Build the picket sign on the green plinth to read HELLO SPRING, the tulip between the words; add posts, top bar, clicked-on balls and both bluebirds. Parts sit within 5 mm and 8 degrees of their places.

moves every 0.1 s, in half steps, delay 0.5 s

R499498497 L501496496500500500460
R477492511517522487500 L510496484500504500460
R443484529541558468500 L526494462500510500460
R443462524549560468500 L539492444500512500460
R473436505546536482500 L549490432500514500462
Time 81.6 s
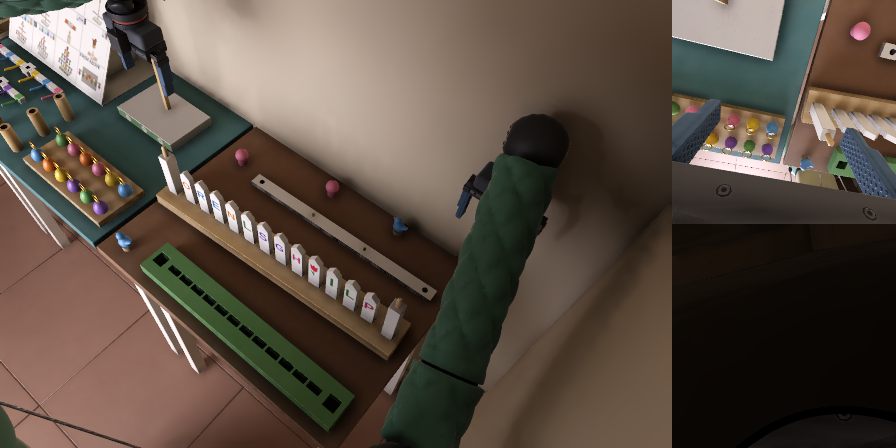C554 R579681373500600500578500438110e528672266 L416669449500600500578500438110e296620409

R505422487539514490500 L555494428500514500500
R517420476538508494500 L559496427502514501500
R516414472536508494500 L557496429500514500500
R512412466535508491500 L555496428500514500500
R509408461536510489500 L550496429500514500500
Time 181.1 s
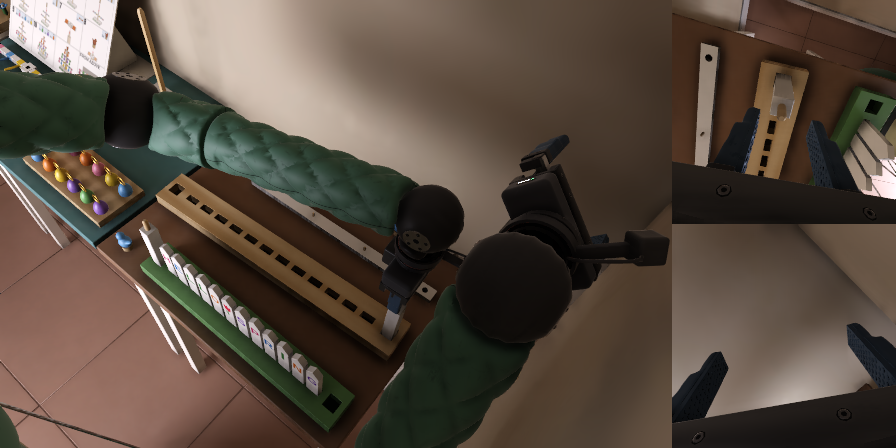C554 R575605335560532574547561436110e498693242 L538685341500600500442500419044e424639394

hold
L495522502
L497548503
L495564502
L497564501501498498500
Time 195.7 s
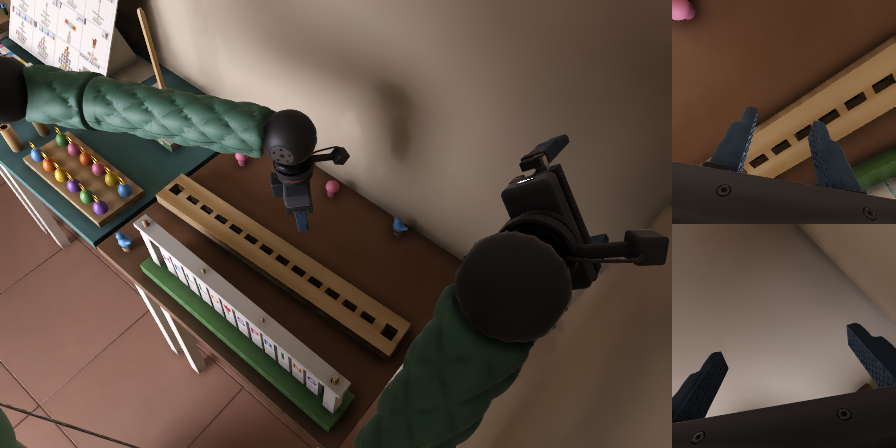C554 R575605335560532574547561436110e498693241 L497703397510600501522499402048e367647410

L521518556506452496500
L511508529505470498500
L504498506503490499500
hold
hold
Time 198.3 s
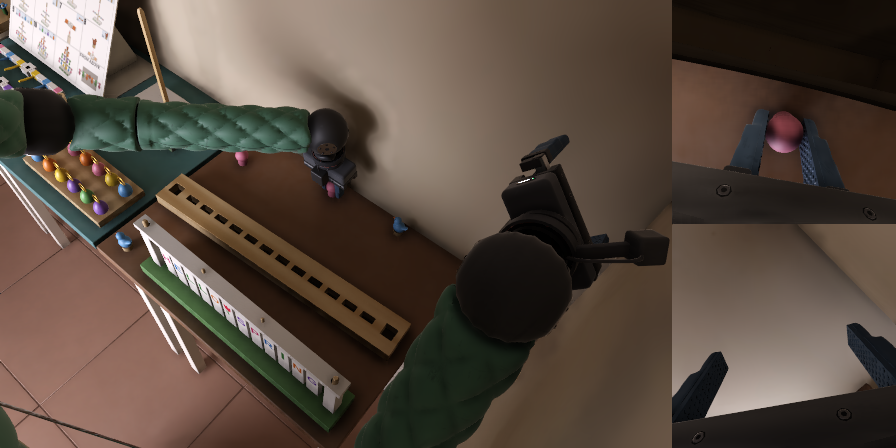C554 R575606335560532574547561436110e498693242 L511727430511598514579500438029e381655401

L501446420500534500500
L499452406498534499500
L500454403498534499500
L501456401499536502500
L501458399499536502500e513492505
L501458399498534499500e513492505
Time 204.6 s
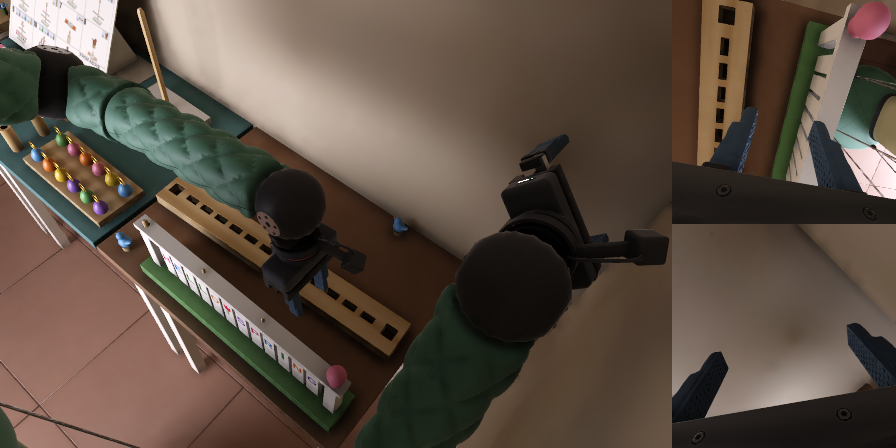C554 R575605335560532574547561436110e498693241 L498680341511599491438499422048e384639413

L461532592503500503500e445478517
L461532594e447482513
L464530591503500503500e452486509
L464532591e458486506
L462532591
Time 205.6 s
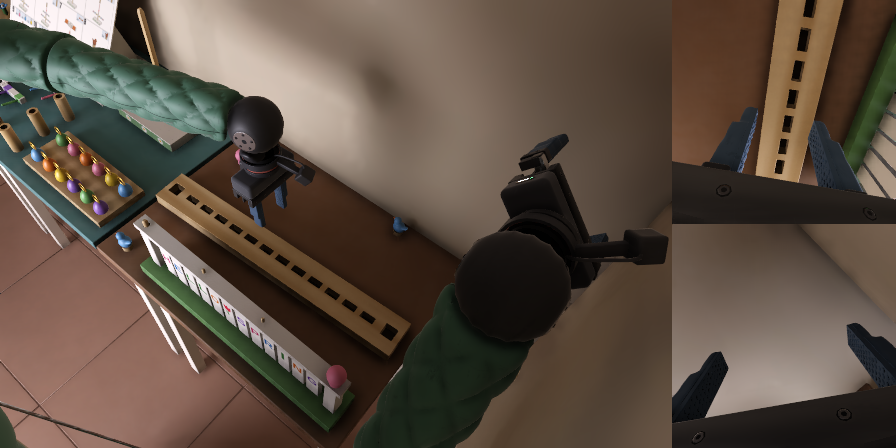C554 R575605335560532574547561436110e498693242 L479696390506600495438500422048e353629421

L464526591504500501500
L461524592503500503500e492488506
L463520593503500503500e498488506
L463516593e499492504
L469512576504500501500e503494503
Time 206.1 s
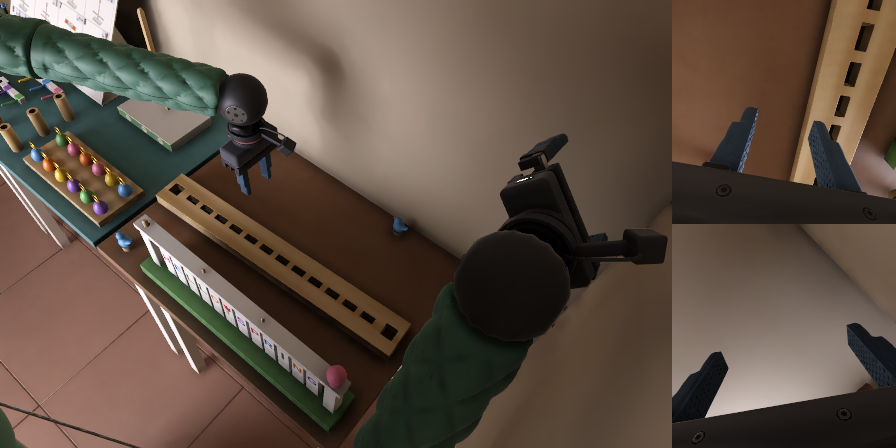C554 R575605336560532574547561436110e498693242 L468706419503600497438500421048e341626422

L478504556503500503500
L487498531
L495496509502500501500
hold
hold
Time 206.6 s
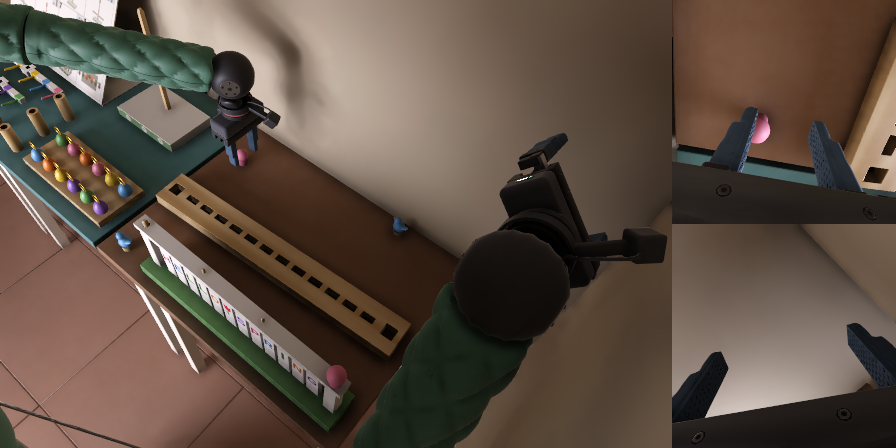C554 R575605336560532574547561436110e498693242 L458713444501600498438500422048e337622423

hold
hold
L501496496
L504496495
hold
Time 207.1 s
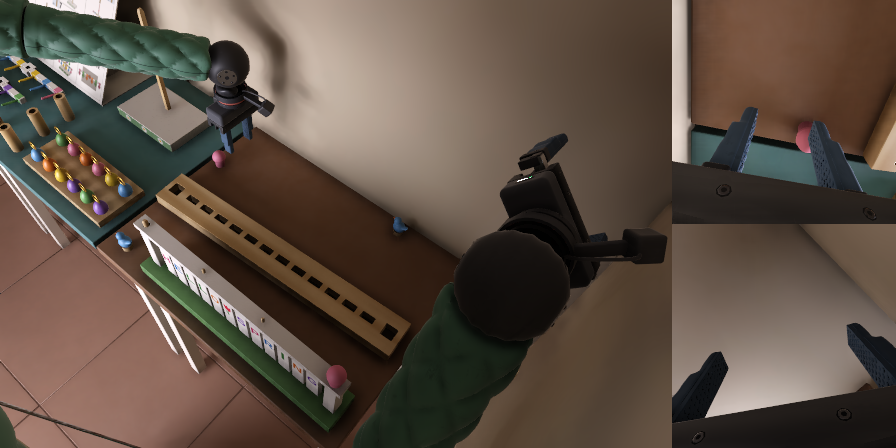C554 R575605335560532574547561436110e498693241 L456713450500600500438500422048e337621423

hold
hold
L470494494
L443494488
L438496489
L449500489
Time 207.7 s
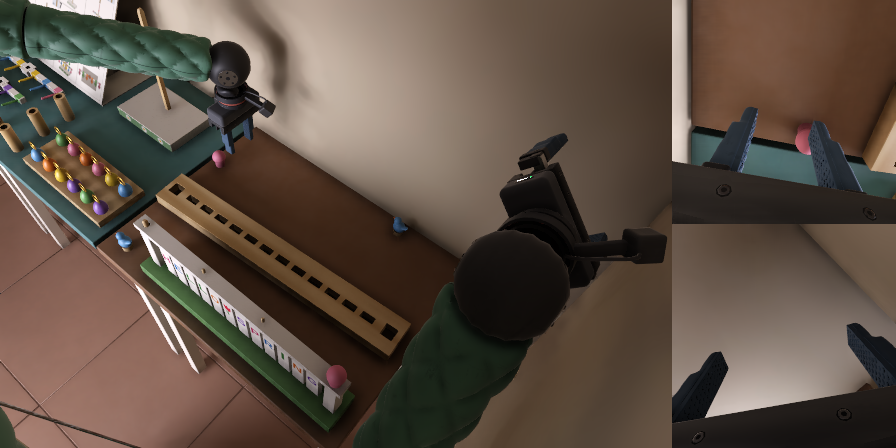C554 R575605336560532574547561436110e498693242 L456713450500600500438500422048e337621423

L473500493
L493498495
hold
hold
L499526497
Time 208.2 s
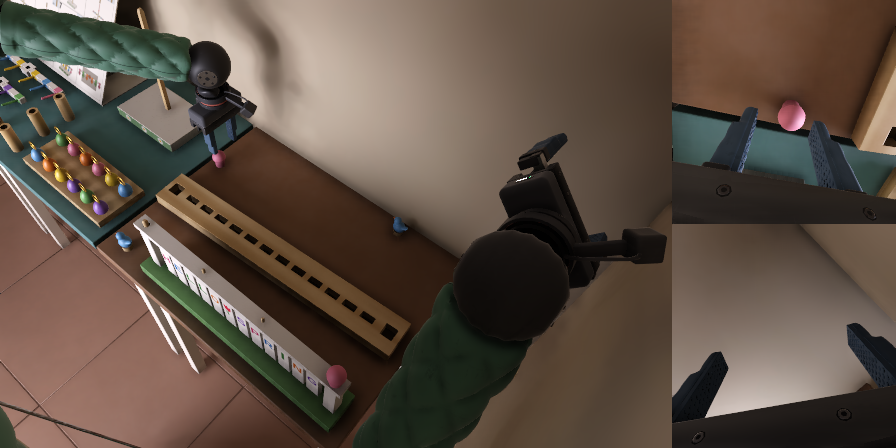C554 R574605335560532574547561436110e498693242 L445713449500600500438500422048e328620422

L498556499
L499564497
L499550496
L499528497
L501506498
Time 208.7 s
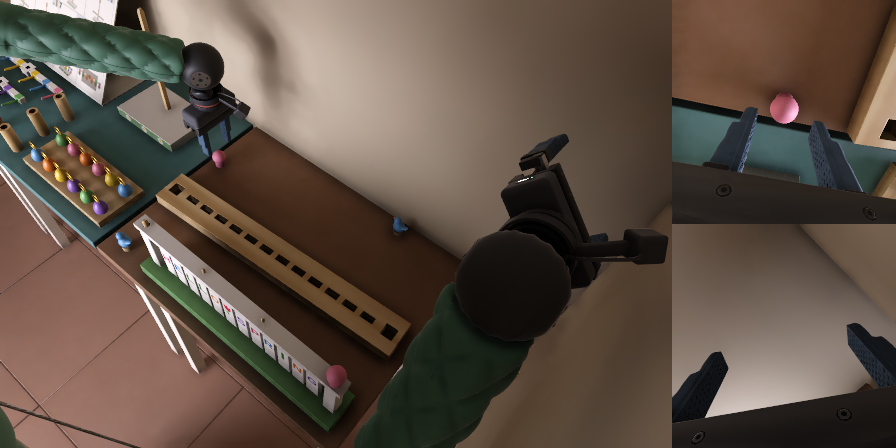C554 R575606336560532574547561436110e498693241 L444714448500600500438500422048e325619422

hold
L499496496500500500460
L499496497500500500460
L501496498500500500460
L501496498500500500490
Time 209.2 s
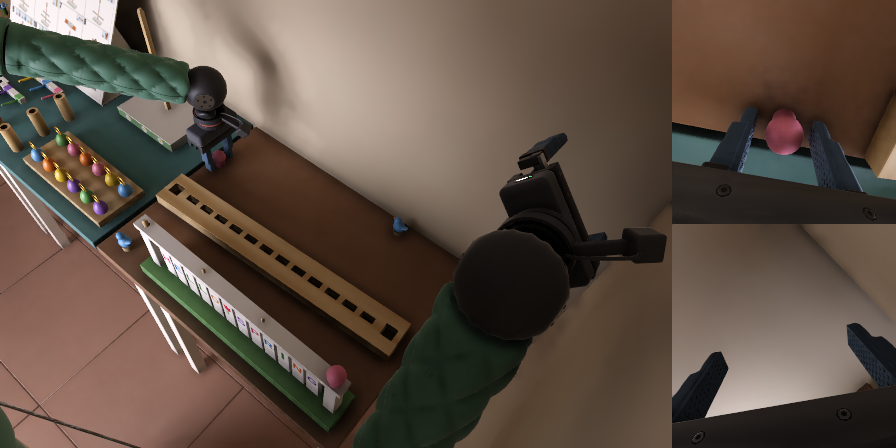C554 R575605336560532574547561436110e498693242 L443727448500600500438500422048e328625420

L501496498502500501490
L501496498502500501490
L501496496500500500500
hold
hold
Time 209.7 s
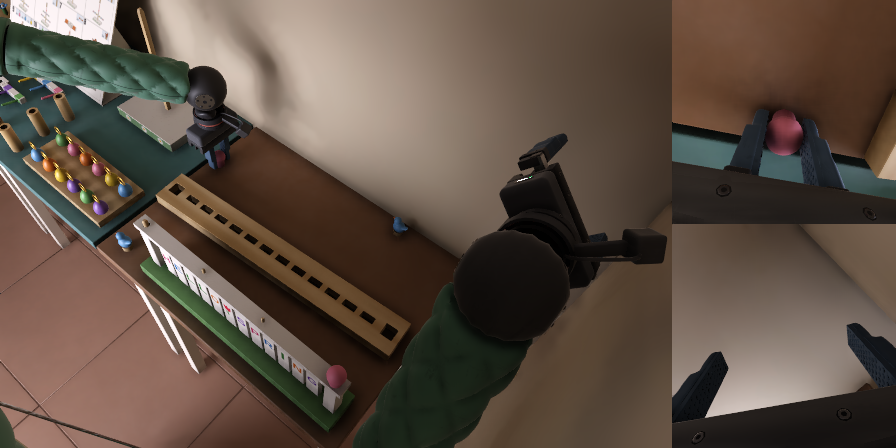C554 R575605336560532574547561436110e498693242 L443727448500600499438500422029e328625420

L499498497
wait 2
L494470475
L488444449e479478505
L481430428e469472504
L479432414e466478501
L479432410e466482499
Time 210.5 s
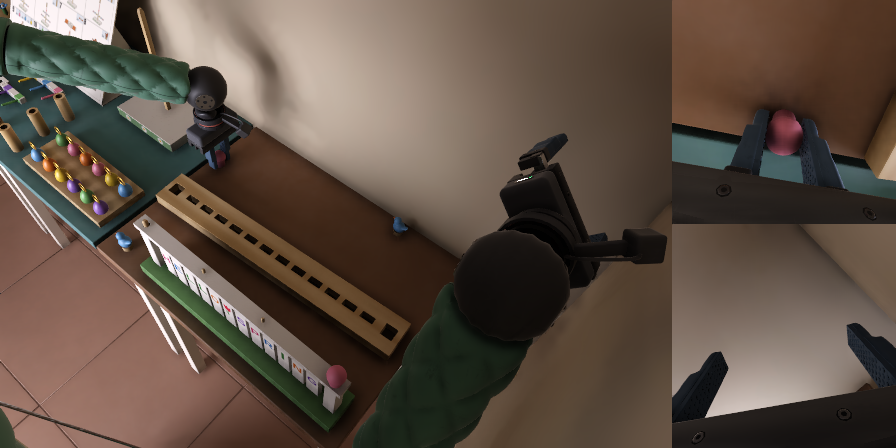C554 R575605336560532574547561436110e498693242 L443727448500600500438500422028e328625420

L477436409e471484498
L477436409e473484497
L477440409e478486497
L476440405e480488497
L476440405e482490498
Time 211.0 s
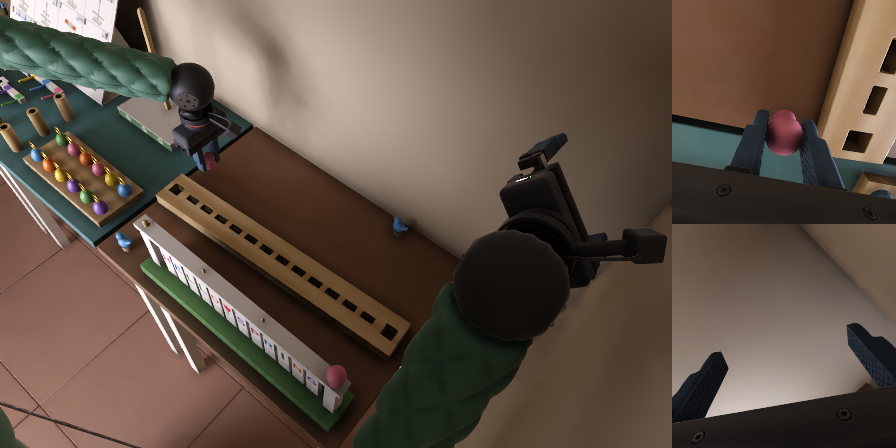C554 R574605335560532574547561436110e498693241 L439713432500600500438501422028e318619420

L476442405e486492497
L477442403e490492499
L476446405
L477448409
L481458421
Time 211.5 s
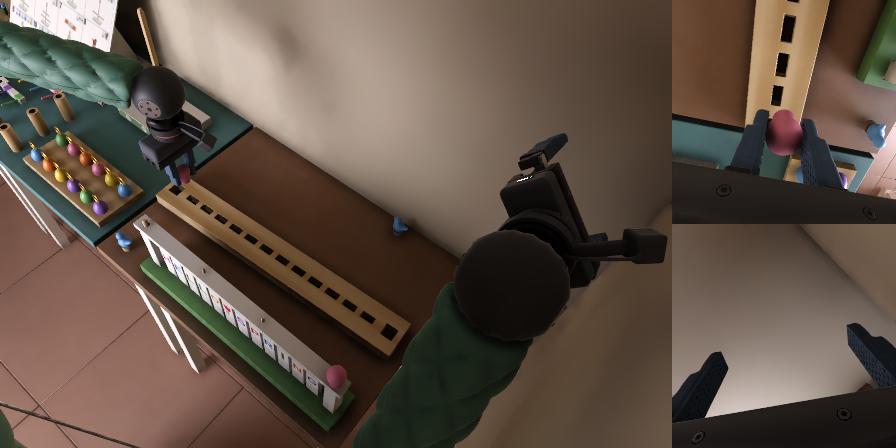C554 R575605336560532574547561436110e498693242 L432697408500600500438501422028e309614419

L485470440
L492484463
hold
hold
hold
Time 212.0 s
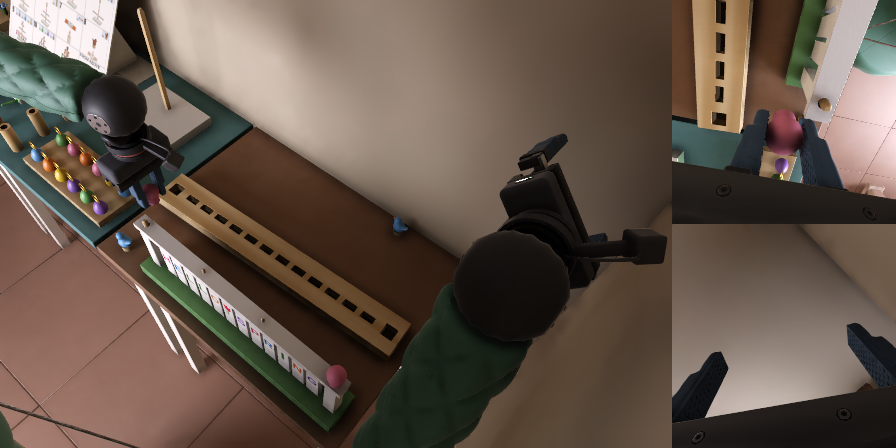C554 R575605335560532574547561436110e498693242 L426683383501600500438501422028e306612418

L503518499
L503538499501500498500
L501542498
L501534498
L501532498
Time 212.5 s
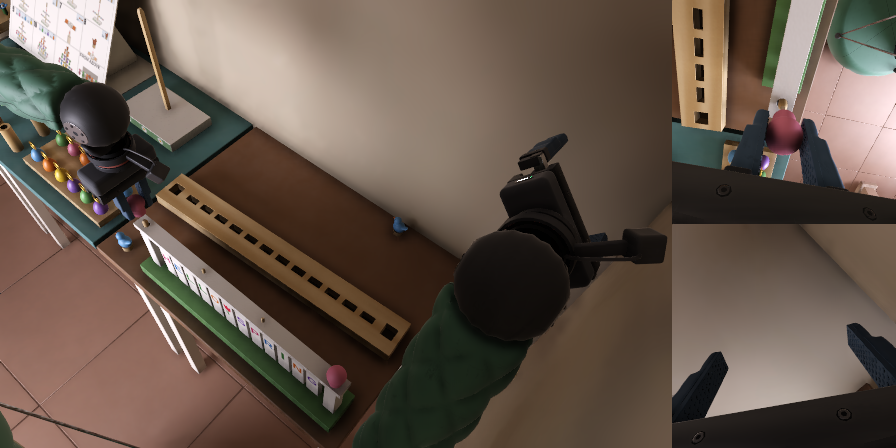C554 R575605336560532574547561436110e498693242 L424680377500600500438500422028e306613418

L501528498
L499518497
hold
L498516499
hold
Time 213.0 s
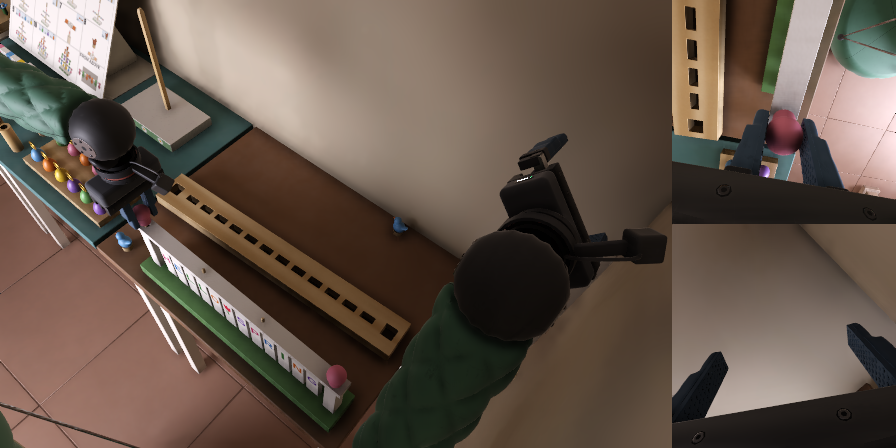C554 R575605336560532574547561436110e498693242 L425690377501600500438500422028e306617416

hold
L497506497499500502519
L497496497
L499494497
hold
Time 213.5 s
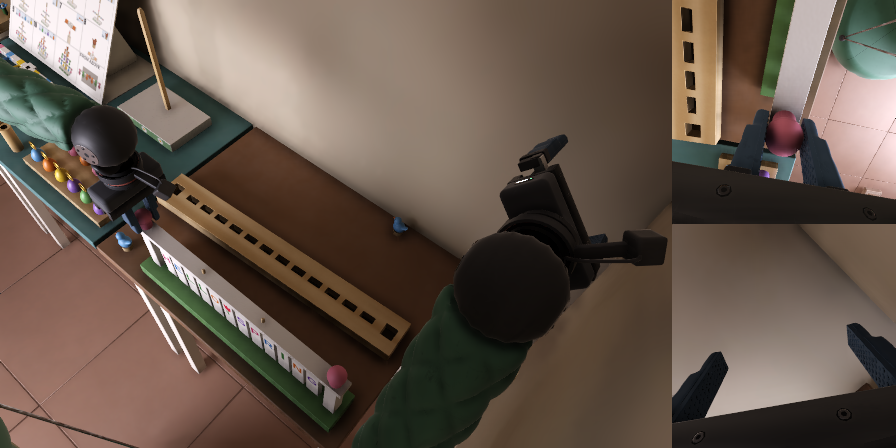C554 R575605335560532574547561436110e498693242 L425691377501600500438501422029e306617416

hold
hold
hold
hold
hold
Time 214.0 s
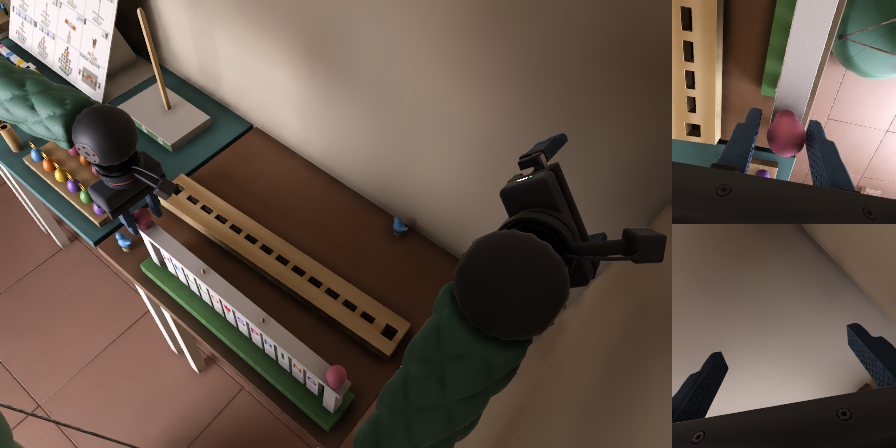C554 R575605336560532574547561436110e498693242 L425690378501600500438500422048e306617416

L501468498
L496442499e500474511
L479448505500496500500e479464505
L461476514500494500496
L453520520500492500500
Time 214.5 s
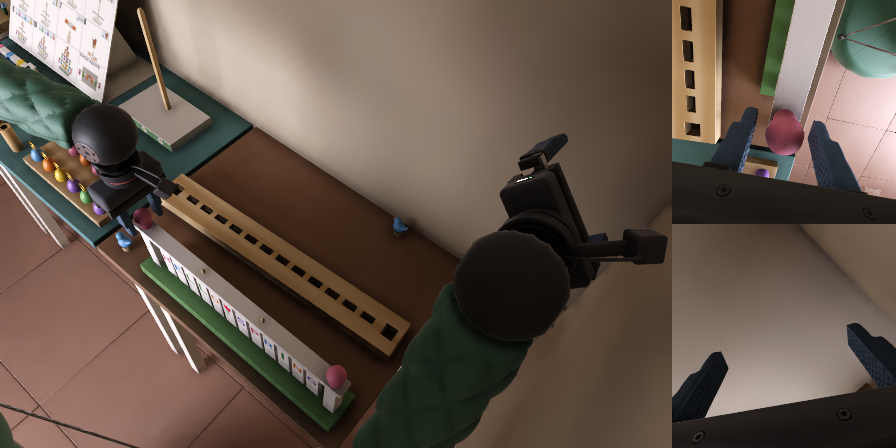C554 R575605335560532574547561436110e498693242 L425690377501600500438500422048e306617416

L455562520500490500500
L458582517500490500500
L462582517502490501500
L465582515502488501500
L463578515500488500500
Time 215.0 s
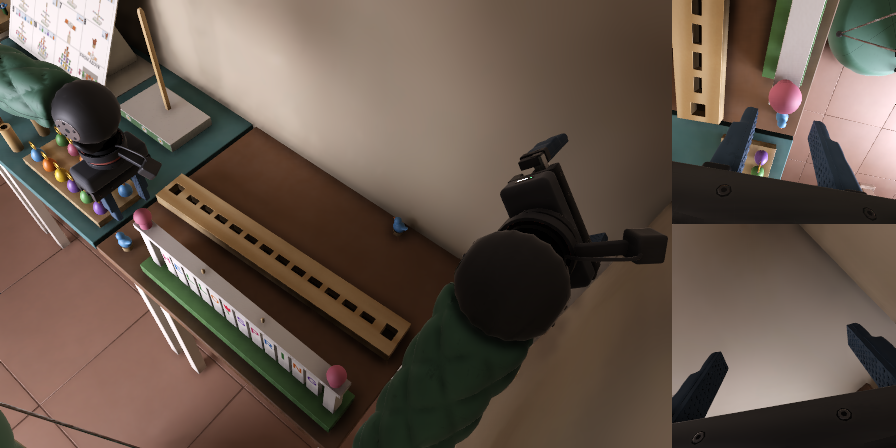C554 R575605336560532574547561436110e498693242 L419682380501600500440500420048e301610416

L466558513500492500500
L471538511502494501500
L482520504
hold
L501498498500500500500
